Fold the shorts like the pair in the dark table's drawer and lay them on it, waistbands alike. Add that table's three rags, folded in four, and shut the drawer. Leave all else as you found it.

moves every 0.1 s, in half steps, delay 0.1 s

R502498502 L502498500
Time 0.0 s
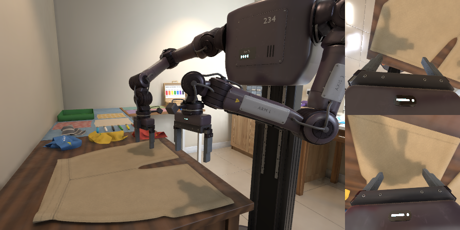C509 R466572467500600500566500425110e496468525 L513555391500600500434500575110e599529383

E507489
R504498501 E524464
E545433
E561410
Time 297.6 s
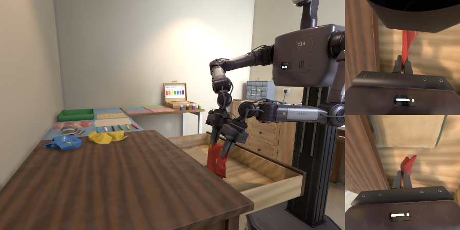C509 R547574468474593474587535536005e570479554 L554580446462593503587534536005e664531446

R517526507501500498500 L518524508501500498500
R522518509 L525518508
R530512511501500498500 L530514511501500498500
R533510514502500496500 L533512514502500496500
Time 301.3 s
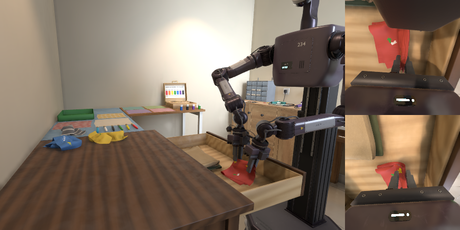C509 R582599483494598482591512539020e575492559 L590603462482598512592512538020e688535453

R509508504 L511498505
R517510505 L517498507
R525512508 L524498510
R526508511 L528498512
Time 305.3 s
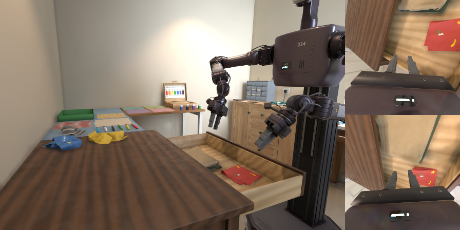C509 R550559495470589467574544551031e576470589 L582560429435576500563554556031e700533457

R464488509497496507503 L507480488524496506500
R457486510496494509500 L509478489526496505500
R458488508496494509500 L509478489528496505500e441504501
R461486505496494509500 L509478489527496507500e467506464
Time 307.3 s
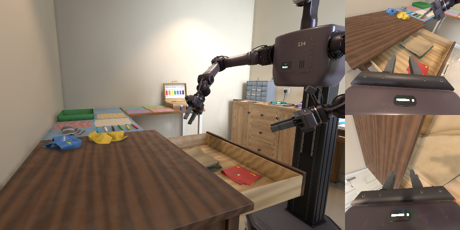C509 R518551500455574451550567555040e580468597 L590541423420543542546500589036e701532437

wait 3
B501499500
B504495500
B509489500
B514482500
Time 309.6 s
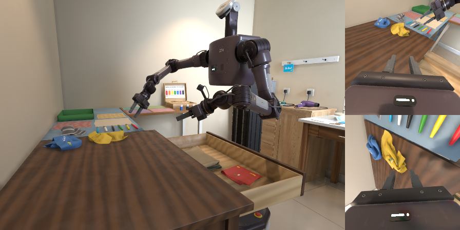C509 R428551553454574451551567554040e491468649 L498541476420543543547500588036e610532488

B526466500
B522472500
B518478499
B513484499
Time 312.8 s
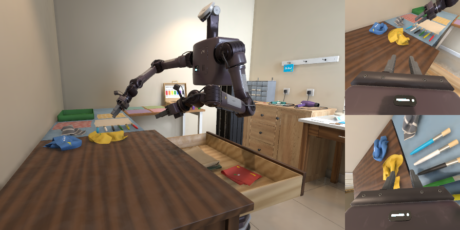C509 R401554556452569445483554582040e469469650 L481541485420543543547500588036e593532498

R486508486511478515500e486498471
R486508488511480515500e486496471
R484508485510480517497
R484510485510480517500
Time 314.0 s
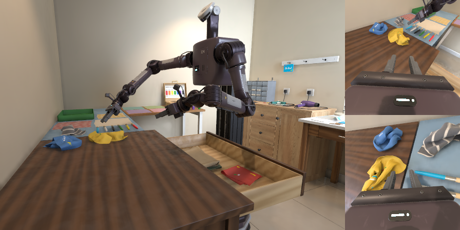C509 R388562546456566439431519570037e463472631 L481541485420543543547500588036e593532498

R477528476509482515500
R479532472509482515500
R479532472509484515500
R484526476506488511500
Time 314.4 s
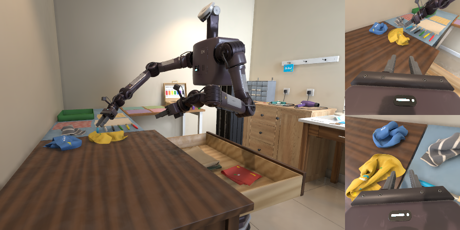C509 R382570539458566437419504559037e463480618 L481541485420543543547500588036e593532498

R487522480503490508500
R489520485
R493516486501500503500
R496510490
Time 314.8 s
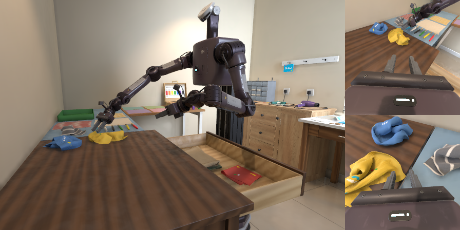C509 R379575535459565436416500555037e466487608 L481541485420543543547500588036e593532498

R499508493
R500504496500500500500
R503502499
hold
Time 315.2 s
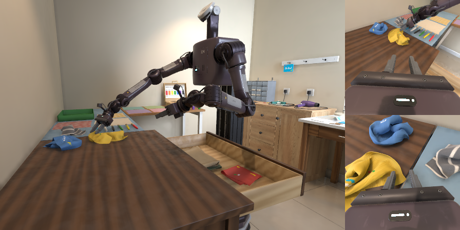C509 R378577533459565437416500555037e469491603 L481541485420543543547500588036e593532498

R504498502
hold
hold
hold
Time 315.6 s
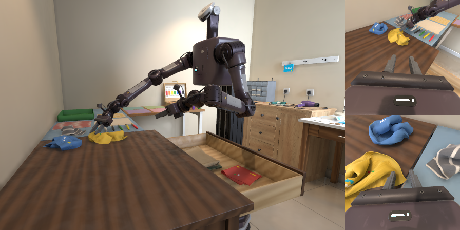C509 R378578533459565437416500555037e469492602 L481541485420543543547500588036e593532498

hold
R507494505
hold
R505494504
hold
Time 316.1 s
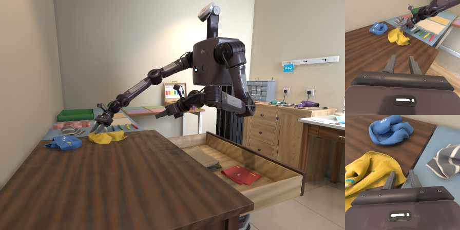C509 R379577533459565437416500555037e468490604 L481541485420543543547500588036e593532498

hold
hold
R506496502500500500488
hold
hold
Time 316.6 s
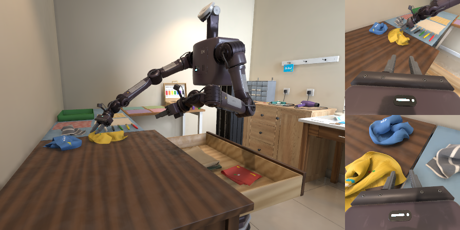C509 R379577534459566437416500555037e468490604 L481541485420543543547500588036e593532498

hold
hold
hold
R504498502500500500486
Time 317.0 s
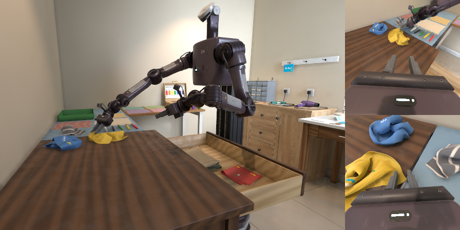C509 R379577534459566437416500555025e468490604 L481541485420543543547500588036e593532498

hold
hold
hold
R503496503500500500494
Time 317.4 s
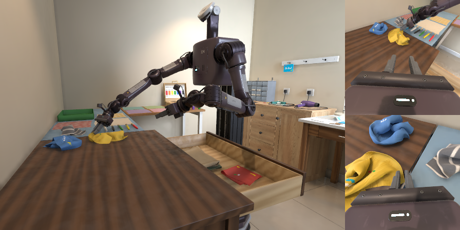C509 R379577533459566437416500555011e468490604 L481541485420543543547500588036e593532498

R503496503500500500494
hold
hold
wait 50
R506486500503500499500
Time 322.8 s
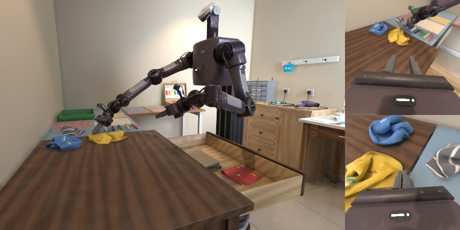C509 R379577534459566437416500555002e468491604 L481541485420543543547500588036e593532498

R508476497503500497500
R510466496506498496500
R517460494509498495500
R520450493511498494500
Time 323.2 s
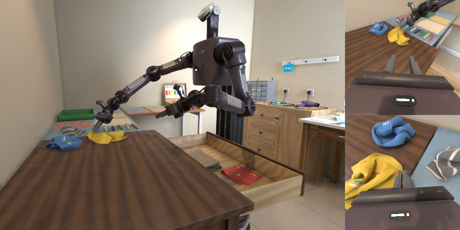C509 R380571532461570440416500554002e464481608 L481541485420543543547500588036e593532498

R523446492511496494500
R525444493511494494500
R526444493512494492500
R532440491512492492500
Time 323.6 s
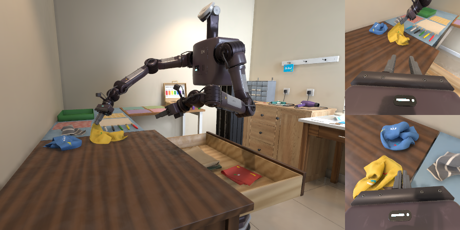C509 R385559530467577445414500551002e461468611 L481541485420543543547500588036e593532498

R538440492513490494500e497450503
R542438493513488494500e497460507
R548436494513486494500e500458506
R552436495514486493500e502452501 Le495500496
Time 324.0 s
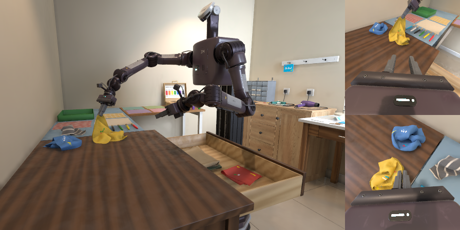C509 R394545528475583450410499543002e461456614 L481541485420543543547500588036e593531498

R556434495514488493500
R560436496514488493500
R558434495513486494500
R561438499513486494500
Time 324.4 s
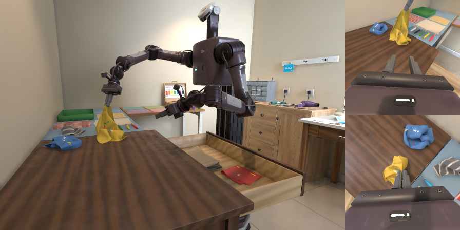C509 R408529527485589458406499533002e462444615 L481541485420543543547500588036e593532498

R560438501513488494500
R557440504515486495500
R557442504516484498500
R556444505517484500500
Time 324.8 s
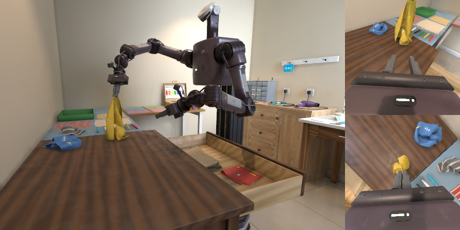C509 R419518527490594466403498523002e465433614 L481541485420543543547500588036e593532498

R557446508516484502500
R559446509518484503500
R558446511518484503500
R561446510516484502500
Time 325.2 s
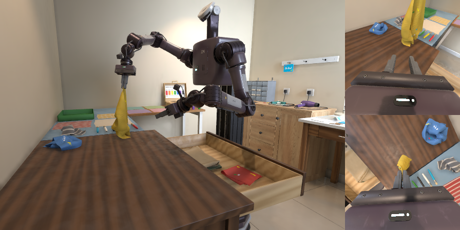C509 R433504529491597479401493509002e471422612 L481541485420543543547500588036e593532498

R562448512516484502500
R563448515518484503500e535452482
R563450515518484503500
R560454516516484502500
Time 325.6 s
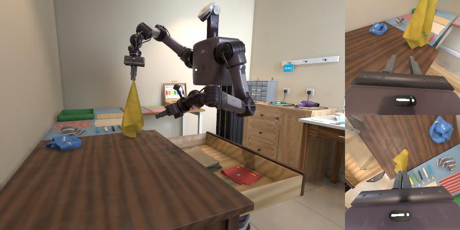C509 R447493532491599491401490496002e478412609 L482541485420543543547500588036e593532498

R554458515514486502500e536462485
R544466514512488503500e535466484
R532476511508492501500e524478488
R517488507504496500500
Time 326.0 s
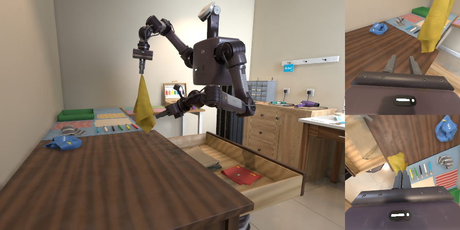C509 R455487534489599498401489487002e485405608 L482541485420542543547500588036e593532498

R505496504
hold
R501500503
hold
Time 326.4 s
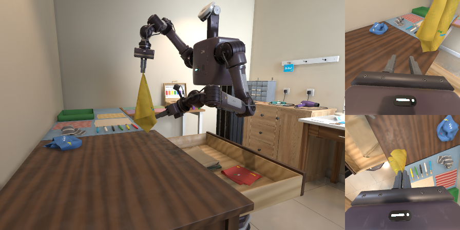C509 R456487534490599499401490487002e486404607 L481541485420543543547500588036e593532498

hold
R501500503
hold
hold
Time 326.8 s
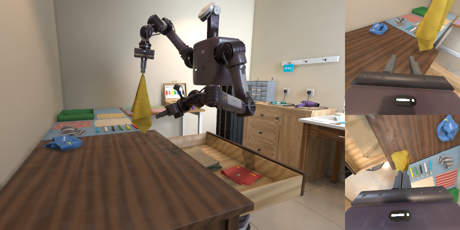C509 R456487534490599499401490487002e485404607 L481541485420543543547500588036e593532498

hold
hold
hold
hold
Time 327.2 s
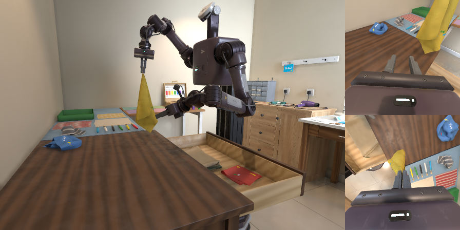C509 R456487534490599499401490487002e485404607 L481541485420543543547500588036e593532498

hold
hold
hold
hold
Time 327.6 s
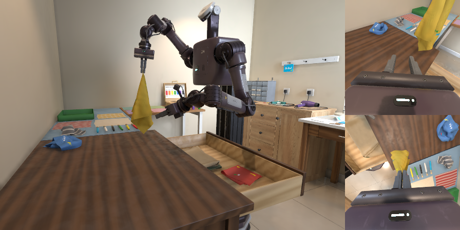C509 R456487534490599499401490487002e485404607 L481541485420543543547500588036e593532498

hold
hold
hold
hold
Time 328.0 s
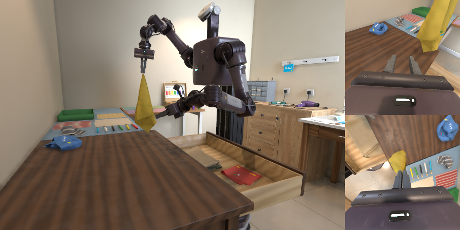C509 R456487534490599499401490487002e485404607 L481541485420543543547500588036e593532498

hold
hold
hold
hold
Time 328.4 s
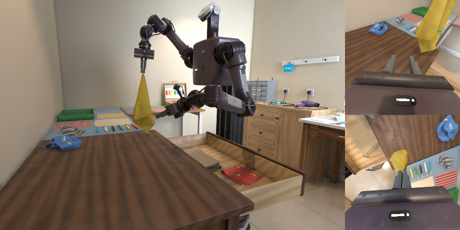C509 R456487534490599499401490487002e485404607 L481541485420543543547500588036e593532498

hold
hold
hold
hold
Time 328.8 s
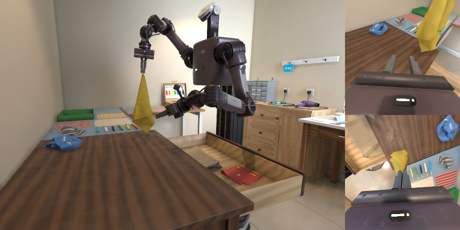C509 R456487534490599499401490487002e485404607 L481541485420543543547500588036e593532498

hold
hold
hold
hold
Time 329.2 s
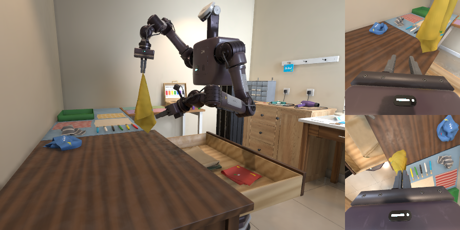C509 R456487534490599499401490487002e485404607 L481541485420543543547500588036e593532498

hold
hold
hold
hold
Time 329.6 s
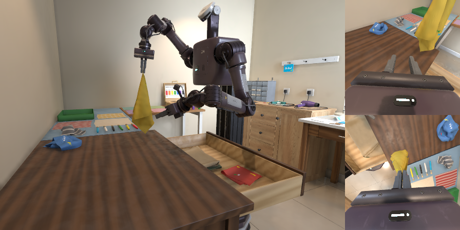C509 R456487534490599499401490487002e485404607 L481541485420543543547500588036e593532498

hold
hold
hold
hold
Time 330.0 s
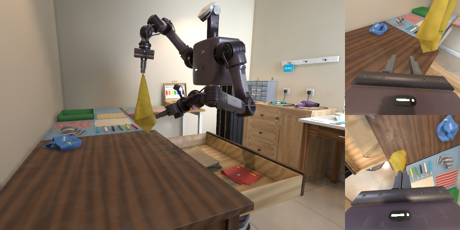C509 R456487534490599499401490487002e485404607 L481541485420543543547500588036e593532498

hold
hold
hold
hold
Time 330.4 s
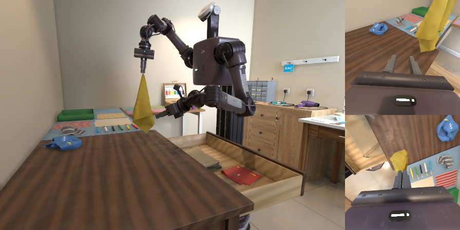C509 R456487534490599499401490487002e485404607 L481541485420543543547500588036e593532498

hold
hold
hold
hold
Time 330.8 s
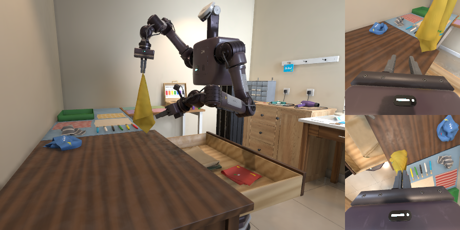C509 R456487534490599499401490487002e485404607 L481541485420543543547500588036e593532498

hold
hold
hold
hold
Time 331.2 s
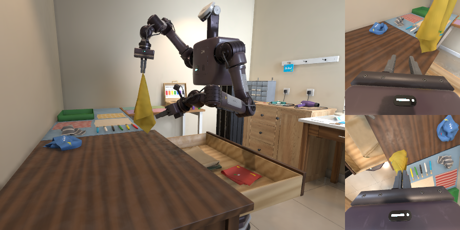C509 R456487534490599499401490487002e485404607 L481541485420543543547500588036e593532498

hold
hold
hold
hold
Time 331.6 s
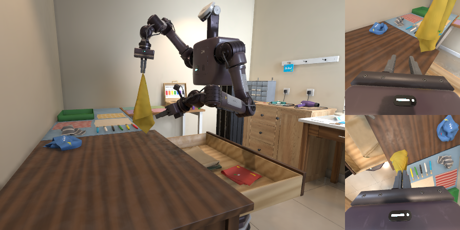C509 R456487534490599499401490487002e485404607 L481541485420543543547500588036e593532498

hold
hold
hold
hold
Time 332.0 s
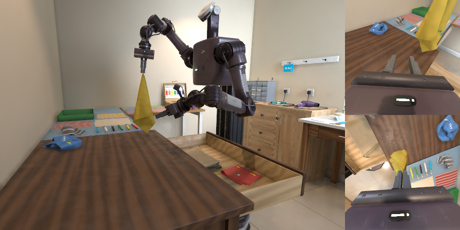C509 R456487534490599499401490487002e485404607 L481541485420543543547500588036e593532498

hold
hold
hold
hold
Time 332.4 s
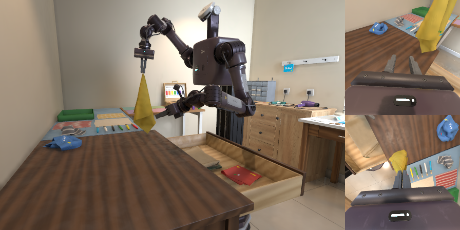C509 R456487534490599499401490487002e485404607 L481541485420543543547500588036e593532498

hold
hold
hold
hold
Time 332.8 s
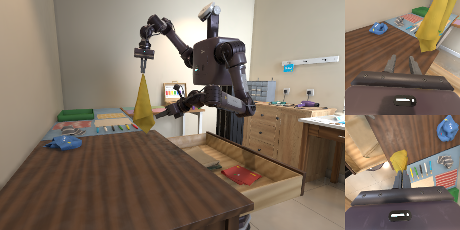C509 R456487534490599499401490487002e485404607 L481541485420543543547500588036e593532498

hold
hold
hold
hold
R501500503500504500500 L500498506501500503500
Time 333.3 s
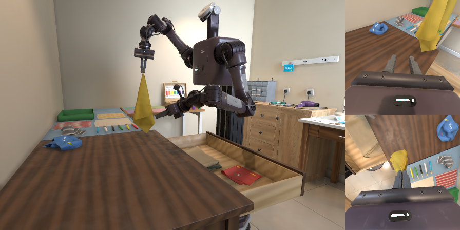C509 R456487534490599499401490487002e485404607 L481541485420543543547500588036e593532498

R502500501500510500500 L501500509e511498500
R503498499500514500500 L501500513502498505500e519496501
R503498497500518500500 L500500515503496508500e520498508
R505500498500522500500 L499500519503496508500e519498512
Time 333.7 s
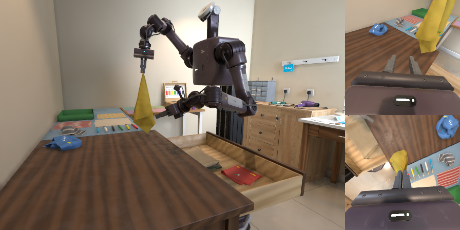C509 R456487533490599500401490497002e485405606 L481541487418539542546500589036e596531499

R503498497500524500500 L499500519503498510500e516498515
R503498497500524500500 L498502521503498510500e511500522
R503500497500524500500e505500487 L499502519505496509500
R503500497499524502500e512494486 L501500520505498509500
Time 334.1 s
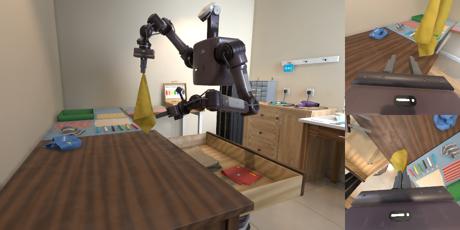C509 R456487532490599502402490516002e486405603 L481542491415532542544500590036e600531504

R505498498499524502500 L501500520503498510500
R505498498500524500500 L500502522503498510500
R503498497500524500500 L498500521504496510500
R503500497500524500500e506498485 L499502519505496509500
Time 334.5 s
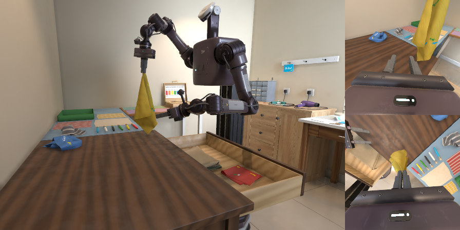C509 R457487531490599504407489534002e487405600 L480542495412524541542501591036e601531511

R503500497498524499500e513492484 L499502519503498508500
R504498495500522500500 L501500520503498510500
R506498496500522500500 L500500522503498510500
R504498495500524500500 L498500521505498509500
